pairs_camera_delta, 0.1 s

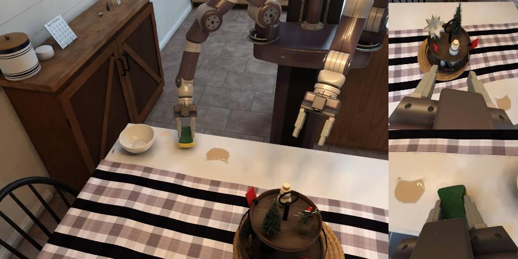R -33 22 1379, 3 100 2, -100 3 6, 44. L 328 22 951, -34 94 6, -82 -33 47, 64. Camera 1729, -7 -75 -65

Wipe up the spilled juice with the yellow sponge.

R: position x=+30 y=+16 z=-15 rotation rx=-0.6 ry=-6.7 rz=-5.9 grip=-3 | L: position x=+0 y=+0 z=+0
